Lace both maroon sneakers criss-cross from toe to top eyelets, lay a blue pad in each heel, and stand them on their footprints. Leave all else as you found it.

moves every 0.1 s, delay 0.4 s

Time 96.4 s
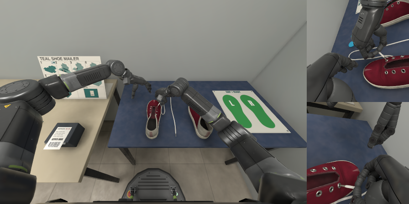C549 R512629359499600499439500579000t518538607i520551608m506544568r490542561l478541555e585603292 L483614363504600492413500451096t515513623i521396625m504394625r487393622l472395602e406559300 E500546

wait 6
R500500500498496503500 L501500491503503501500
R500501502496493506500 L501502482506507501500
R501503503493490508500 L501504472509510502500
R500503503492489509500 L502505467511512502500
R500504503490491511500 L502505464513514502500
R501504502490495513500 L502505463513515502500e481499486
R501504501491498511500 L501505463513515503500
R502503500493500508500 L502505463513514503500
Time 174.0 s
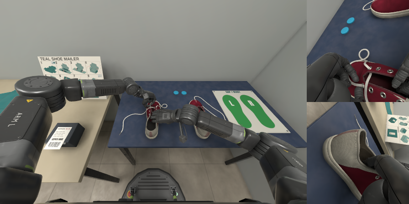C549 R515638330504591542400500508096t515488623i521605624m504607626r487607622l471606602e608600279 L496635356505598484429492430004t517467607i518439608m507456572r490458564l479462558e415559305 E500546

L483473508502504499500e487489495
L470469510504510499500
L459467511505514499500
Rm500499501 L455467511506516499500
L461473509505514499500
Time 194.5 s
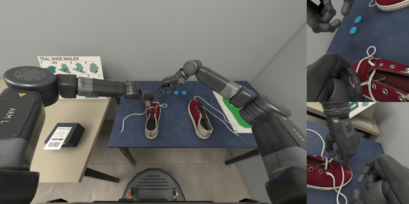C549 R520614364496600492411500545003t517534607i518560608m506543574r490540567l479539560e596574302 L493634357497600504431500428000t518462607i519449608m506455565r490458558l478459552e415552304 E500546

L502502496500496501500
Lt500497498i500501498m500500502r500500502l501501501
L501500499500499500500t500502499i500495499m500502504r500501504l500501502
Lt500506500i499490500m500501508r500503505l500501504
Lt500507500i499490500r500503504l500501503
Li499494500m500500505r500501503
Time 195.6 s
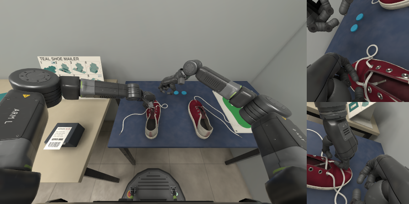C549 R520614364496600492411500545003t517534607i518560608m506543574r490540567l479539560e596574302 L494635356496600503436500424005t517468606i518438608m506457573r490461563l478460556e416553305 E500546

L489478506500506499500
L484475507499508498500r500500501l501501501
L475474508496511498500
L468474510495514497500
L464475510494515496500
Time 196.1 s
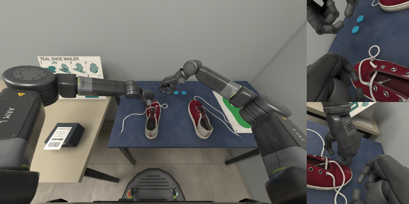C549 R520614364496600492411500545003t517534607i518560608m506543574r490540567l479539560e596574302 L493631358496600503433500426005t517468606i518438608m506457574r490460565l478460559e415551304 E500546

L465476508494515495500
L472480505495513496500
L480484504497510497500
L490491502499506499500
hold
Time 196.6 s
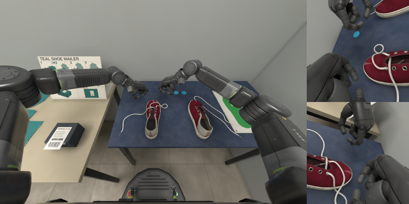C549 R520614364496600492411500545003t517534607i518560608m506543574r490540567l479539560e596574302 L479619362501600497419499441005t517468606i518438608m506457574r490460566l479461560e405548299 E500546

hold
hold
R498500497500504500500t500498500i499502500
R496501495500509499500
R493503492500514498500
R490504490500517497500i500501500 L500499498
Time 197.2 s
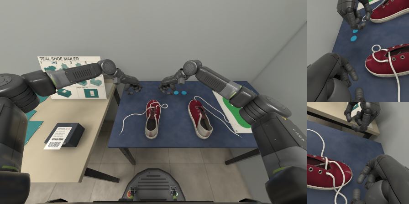C549 R520614364496600492411500545003t517534607i518560608m506543574r490540567l479539560e596574302 L472614363504600493413500451005t517468606i518438608m506457574r490460566l479461560e401552297 E500546

R488505488500519498500
R488505488501520498500
R488505488501521498500
R488505489500521497500
R488505489500521497500
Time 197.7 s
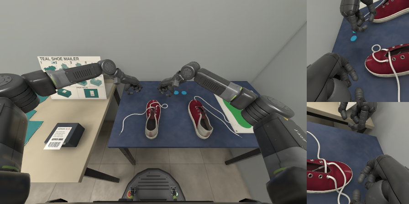C549 R518616362497600492420502560006t517532607i518562608m506543574r490540567l479539560e598574301 L472614363504600493413500451005t517468606i518438608m506457574r490460566l479461560e401552297 E500546

R488505489500521497500
R488505488501521498500
R488505489501520498500e483503507
R489505489500520497500
R489505489500521497500
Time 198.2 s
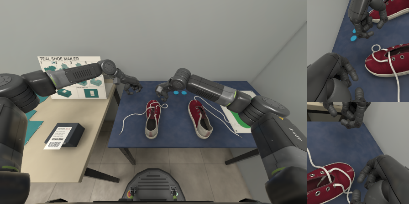C549 R512619356499600494445505584006t517532607i518562608m506543574r490540567l479539560e596575302 L472614363504600493413500451005t517468606i518438608m506457574r490460566l479461560e401552297 E500546

R489505489500521497500
R489506488500520497500
R489510488500519497500
R491514490501517498500
R495519493501511499500
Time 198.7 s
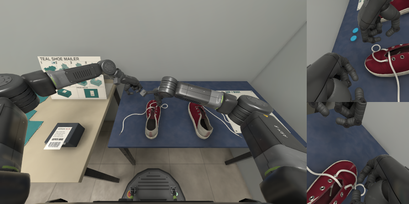C549 R506622351502600494479506598006t517532607i518562608m506543574r490540567l479539560e587578305 L472614363504600493413500451005t517468606i518438608m506457574r490460566l479461560e401552297 E500546

R499521495500505499500
R501515497e498505499
hold
hold
hold
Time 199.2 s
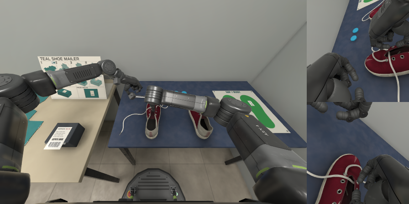C549 R502628346503600494509505599006t517532607i518562608m506543574r490540567l479539560e576583306 L472614363504600493413500451005t517468606i518438608m506457574r490460566l479461560e402552297 E500546

R500502499500501500500
R500505499500503500500
R501508498500504499500
R501508498500503499500
R501507499500503499500
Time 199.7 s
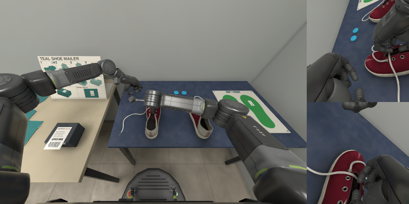C549 R502632346504600494510506599006t517532607i518562608m506543574r490540567l479539560e575584306 L472614363504600493413500451005t517468606i518438608m506457574r490460566l479461560e401552297 E500546

R500506499500503500500
R501505498
hold
hold
Rt500503500i500498500
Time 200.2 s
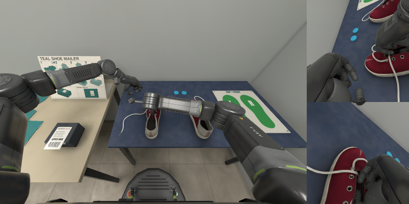C549 R502636346505600494515506599006t517532607i518562608m506543574r490540567l479539560e573586306 L472614363504600493413500451005t517468606i518438608m506457574r490460566l479461560e401552297 E500546

Rt500505500i500495500
hold
Ri500495500
Ri501495500
Rt500501500i501495500
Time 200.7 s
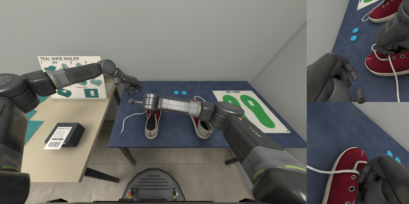C549 R502637346505600494516506599004t517533607i518561608m506543574r490540567l479539560e573587306 L472614363504600493413500451005t517468606i518438608m506457574r490460566l479461560e401552297 E500546

Rt500502500i501495500
Rt500503500i500495499
Rt500504500i500495499
Rt500505500
Ri501496498
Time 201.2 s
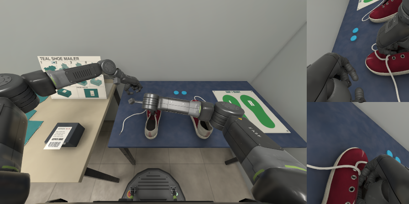C549 R502637345505600493516506598000t517537607i519553608m506543573r490540567l479539560e573587306 L472614363504600493413500451005t517468606i518438608m506457574r490460566l479461560e401552297 E500546

Rt501502498i501497498r500500499
R501500499t501505497i501494496m500500499r500500498l500501498
Rt501506496i501494495m500500497r500500497l501500497
Ri501494496r500500497l501500497
R500496499t501505497i501495496m500500497r500500497l501501497
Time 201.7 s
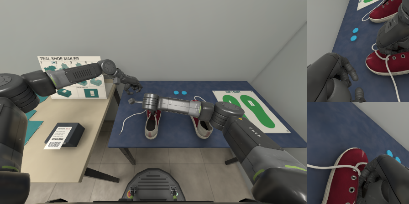C549 R502637345505600493516506598000t517540608i519551609m506543573r490540567l479539560e573587305 L472614363504600493413500451005t517468606i518438608m506457574r490460566l479461560e401552297 E500546

R500491499500499500500t501504498i501496497m500500497r500500497l500500498
R500488500500496501500l500501498
R501487501501494501500m500501498r500501498
R505485503501496499500
R509483504500500495500
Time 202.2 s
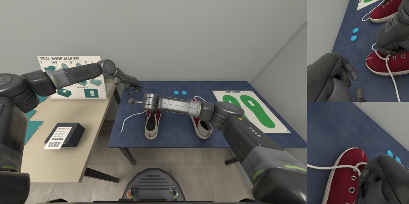C549 R502637345505600493516506598000t517539607i519551609m507543570r490540562l479540556e573587305 L472614363504600493413500451005t517468606i518438608m506457574r490460566l479461560e401552297 E500546

R515485505499505490500m500500501
R520488505499508485500e489484508
R523490505499509483500
R522491505500508484500
R518493503500507487500e491488505
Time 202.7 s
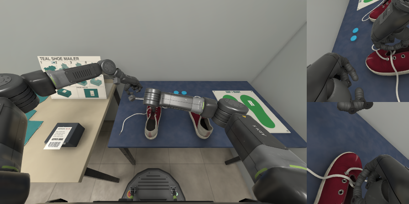C549 R504630347509599494512505599000t517539607i519551609m507544567r490541560l479540554e574583307 L472614363504600493413500451005t517468606i518438608m506457574r490460566l479461560e401552297 E500546

R513494502500505491500e493488504
R508496501500503495500e496492503
hold
hold
hold
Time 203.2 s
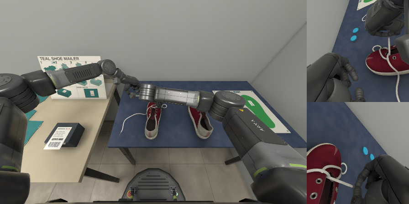C549 R514626349532594490527501596000t517539607i519551609m507544568r490541560l479540554e570577310 L472614363504600493413500451005t517468606i518438608m506457574r490460566l479461560e401552297 E500546

hold
R509493496e508491501
R517488493500501500500e516483501
R523483491500502500500e522477501
R524484490500502500500e522476500
R524483491500502500500e522475499
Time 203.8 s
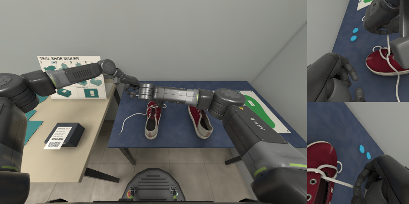C549 R516625350535593490528500596000t517539607i519551609m507544568r490541560l479540554e569575310 L472614363504600493413500451005t517468606i518438608m506457574r490460566l479461560e401552297 E500546

R524483491500502500500e521475497
R524483491500503500500e521474496
R524483490e520474495
R524483490499502500500e520474494
R524483491499502500500e521474492
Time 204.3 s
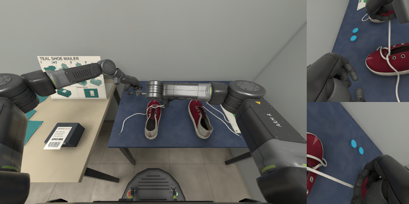C549 R525619346534593489530500595000t517539607i519551609m507544568r490541560l479540554e578564311 L472614363504600493413500451005t517468606i518438608m506457574r490460566l479461560e401552297 E500546

R524482491500503500500e519473491
R523483491e518474490
R523483490500502500500e517475489
R523484491499502500500e516476488
R520485492499502500500e514475488
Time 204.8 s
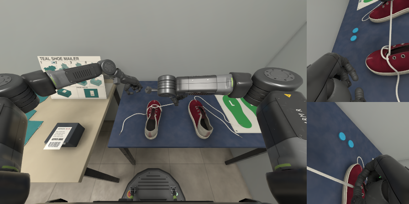C549 R537611342534593488534500594000t517539607i519551609m507544568r490541560l479540554e589551308 L472614363504600493413500451005t517468606i518438608m506457574r490460566l479461560e401552297 E500546

R516488494e510477489
R509493496500501500500e505487494
Re501495498
hold
R500499499
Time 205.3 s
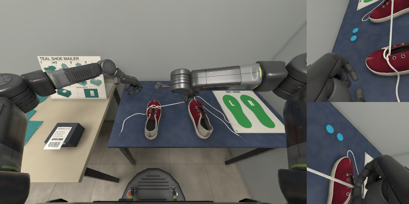C549 R548603339533593486537500593000t517539607i519551609m507544568r490541560l479540554e598539302 L472614364504600493413500451005t517468606i518438608m506457574r490460566l479461560e401552297 E500546

hold
hold
hold
hold
hold
R504496498
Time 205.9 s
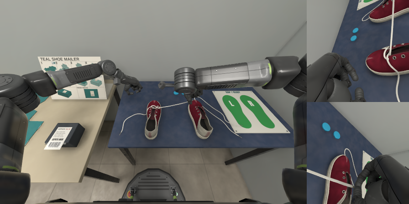C549 R551602338533593486538500592000t517539607i519551609m507544568r490541560l479540554e599535301 L472615364504600493413500451005t517468606i518438608m506457574r490460566l479461560e401553297 E500546

R508494496
R510492495
R510492496
R509492496
R509492496
R509492496
R510493496
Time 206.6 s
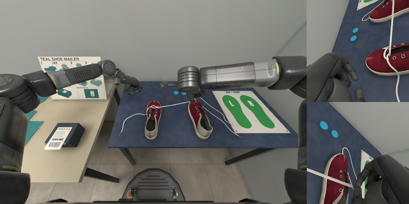C549 R553600337533593486538500592000t517539607i519551609m507544568r490541560l479540554e601535299 L472615364504600493413500451005t517468606i518438608m506457574r490460566l479461560e401553297 E500546

R510493495500500499500
R510492495
R509492496
R508493497
R505495497
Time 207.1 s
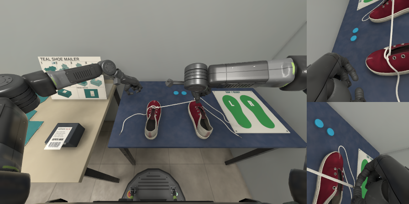C549 R558597335533593486538500592000t517539607i519551609m507544568r490541560l479540554e606533296 L472615364504600493413500451005t517468606i518438608m506457574r490460566l479461560e401553297 E500546

hold
hold
hold
hold
hold
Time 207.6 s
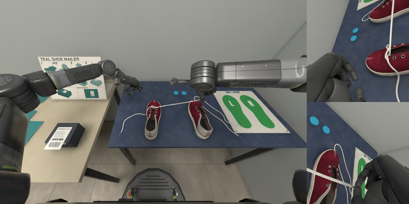C549 R562594334534593486538500593000t517539607i519551609m507544568r490541560l479540554e610533293 L472615364504600493413500451005t517468606i518438608m506457574r490460566l479461560e401553297 E500546

hold
hold
hold
hold
hold
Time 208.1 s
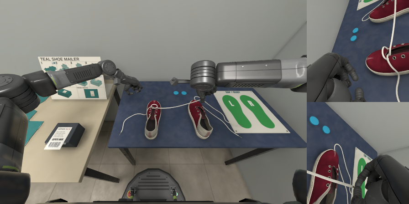C549 R562594334534593486538500592000t517539607i519551609m507544568r490541560l479540554e610532293 L472615364504600493413500451005t517468606i518438608m506457574r490460566l479461560e401553297 E500546

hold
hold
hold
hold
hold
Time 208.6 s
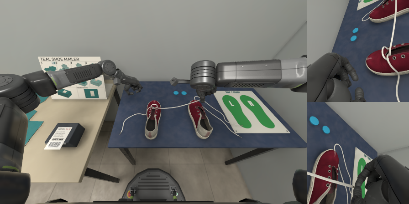C549 R562594334534593486538500592000t517539607i519551609m507544568r490541560l479540554e610533293 L472615364504600493413500451005t517468606i518438608m506457574r490460566l479461560e401553297 E500546

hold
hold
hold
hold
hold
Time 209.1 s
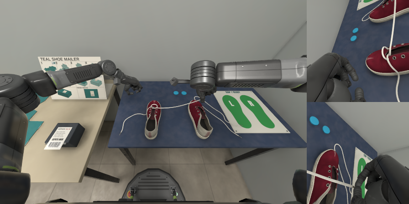C549 R562594334534593486538500592000t517539607i519551609m507544568r490541560l479540554e610533293 L472615364504600493413500451005t517468606i518438608m506457574r490460566l479461560e401553297 E500546

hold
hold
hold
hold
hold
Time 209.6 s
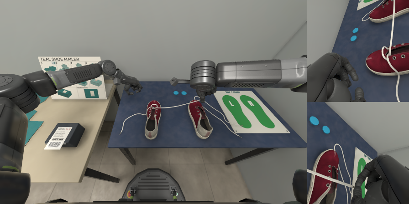C549 R562594334534593486538500592000t517539607i519551609m507544568r490541560l479540554e610533293 L472615364504600493413500451005t517468606i518438608m506457574r490460566l479461560e401553297 E500546

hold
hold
R502498497500501500500
R504496495
R506495494501502500500
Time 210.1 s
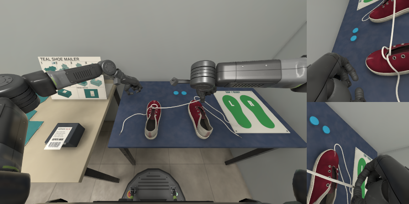C549 R562594334534593486538500592000t517539607i519551609m507544568r490541560l479540554e610533293 L472615364504600493413500451005t517468606i518438608m506457574r490460566l479461560e401553297 E500546

R506495494
R505496494500501500500e503495495
R505495494500501500500e502491494
R505495494500502500500e502490494
R505495494e502491494
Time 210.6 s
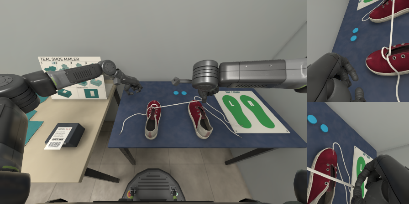C549 R564593333533593486540499592000t517539607i519551609m507544568r490541560l479540554e611532292 L472615364504600493413500451005t517468606i518438608m506457574r490460566l479461560e401553297 E500546

R505496494500501500500e502494495
R505496495500501500500
R503497496
R501498498
hold
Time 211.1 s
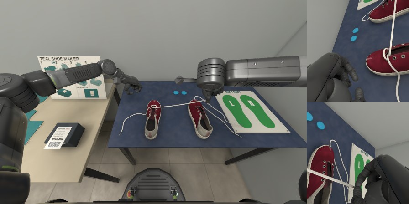C549 R566591330533593485542500591000t517539607i519551609m507544568r490541560l479540554e613528288 L472614363504600493413500451005t517468606i518438608m506457574r490460566l479461560e401552297 E500546

hold
hold
hold
hold
hold
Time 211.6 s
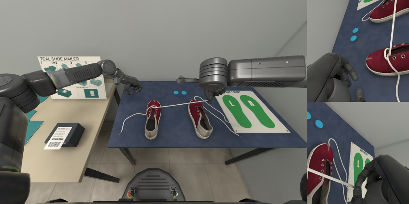C549 R567590329533593485542500591000t517539607i519551609m507544568r490541560l479540554e614528287 L472614364504600493413500451005t517468606i518438608m506457574r490460566l479461560e401552297 E500546

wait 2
R492510502501500502500
R484523505502500504500
R476534508502500505500
R472539510503499506500
R472543512503497506500e481522522
R477544513503495506500e486521517 Le500501500
R492539515502490505500e500520505 L500498499
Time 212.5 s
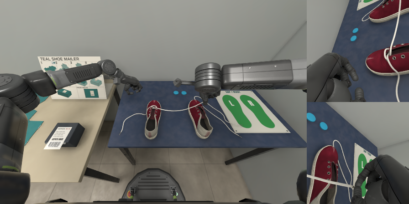C549 R563596331530594486543500590000t517539607i519551609m507544568r490541560l479540554e612530290 L472614364504600493413500451005t517468606i518438608m506457574r490460566l479461560e401552297 E500546

R508532515502486503500i501495497e513518494
R516528508501492501500t501505497m500500499e513515493
R516526498501503500500i501494496m500500498r500501499l500500499
R509519490501512500500
R503513485500517500500t501504498i501495497
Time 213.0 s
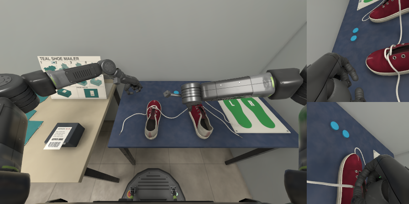C549 R553617338522597492533501594000t517539607i519551609m507544568r490541560l479540554e605540298 L472614363504600493413500451005t517468606i518438608m506457574r490460566l479461560e401552297 E500546

R499508483500519500500m500500501
R498507483500520500500r500500501l500500501
R498507483500520500500e488508509
R497508482501520500500
R495510481501519501500
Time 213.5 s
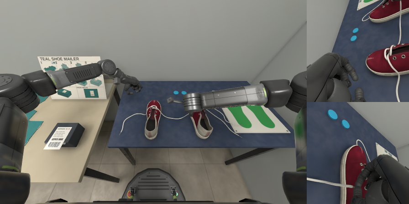C549 R558628335521597490545500589000t517539607i519551609m507544566r490542559l478540554e607547298 L472614364504600493413500451005t517468606i518438608m506457574r490460566l479461560e401553297 E500546

R492512479501519501500
R486515477503519502500
R481519475505518504500
R478523474508514506500e484524507
R479525477512510507500
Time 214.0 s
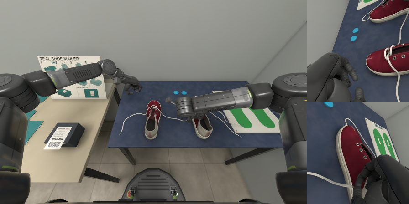C549 R556632326515598484572500569000t517539607i519551609m507544568r490542560l478540555e602552302 L472614364504600493413500451005t517468606i518438608m506457574r490460566l479461560e401552297 E500546

R484525482515506508500
R490523487516503509500
R496518490516500509500
R499513492514500508500
R499509489510500506500
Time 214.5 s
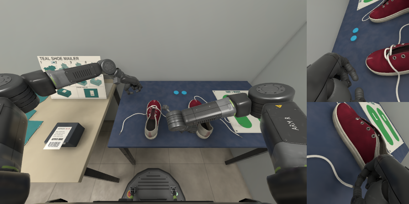C549 R547643315503600495587499549000t517539607i519551609m507544568r490542560l478540555e595564305 L472614363504600493413500451005t517468606i518438608m506457574r490460566l479461560e401552297 E500546

R499506486505500503500i501496497r500499500e505518492
R499502490t500502498i500499498m500500502r500499501l501500501e504515493
Rt500497499i499506499m500499505r500498503l501499503
Rt500493499i498510499m499500506r500498504l500499504
Rt500493501m500499504l500499504
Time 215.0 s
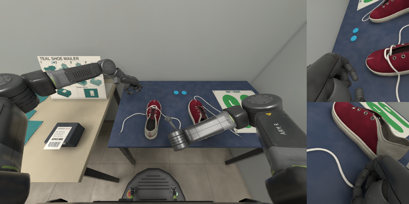C549 R544651311490598517588500548000t517539607i519551609m507544568r490542560l478540555e595573303 L472614364504600493413500451005t517468606i518438608m506457574r490460566l479461560e401552297 E500546

Rt500496500m500500502r500500502l500500502
Rm500500501
Rr500501501
hold
hold
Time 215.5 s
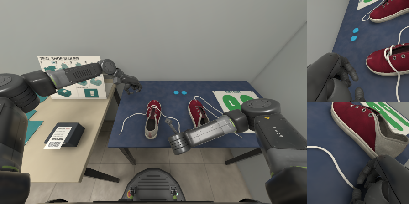C549 R544652309490598518588500548004t517533607i518560608m506543574r490539564l479539559e596577301 L472614364504600493413500451005t517468606i518438608m506457574r490460566l479461560e401552297 E500546

R501488498500497500500
R501476498500493500500
R501472499501488500500
R501477499500483500500e512476498
R501481501500481500500e514474497
R500482503500480500500e516475494
R499484506500480499500e519483490
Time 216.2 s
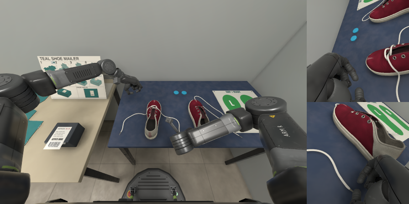C549 R544646309489598517585500553005t517533606i518561608m506543574r490540566l479539559e598574301 L472614364504600493413500451005t517468606i518438608m506457574r490460566l479461560e401552297 E500546

R499486509500480499500e521488486
R499489513500480499500
R498491515501480499500
R497492517501481499500
R497492517501481499500
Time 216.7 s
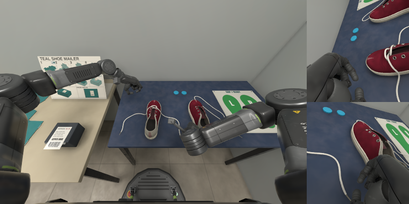C549 R544637311485598513562500578005t517533606i518561608m506543574r490540566l479539559e606563299 L472614364504600493413500451005t517468606i518438608m506457574r490460566l479461560e401552297 E500546

R498491518500480498500
R498492517500480498500
R497492517500480499500
R497493517500481499500e512492488
R497492517500480499500e509493489
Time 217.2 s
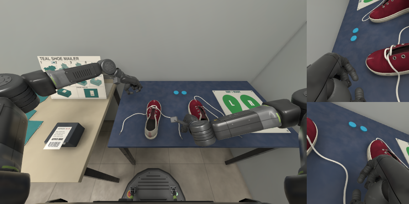C549 R542633319483598508533498595005t517533606i518561608m506543574r490540566l479539559e614556293 L472614364504600493413500451005t517468606i518438608m506457574r490460566l479461560e401552297 E500546

R497492517501481499500
R497492517501481499500
R497492517500480498500
R497492517500480498500e501493498
R497491517501480499500e500492499
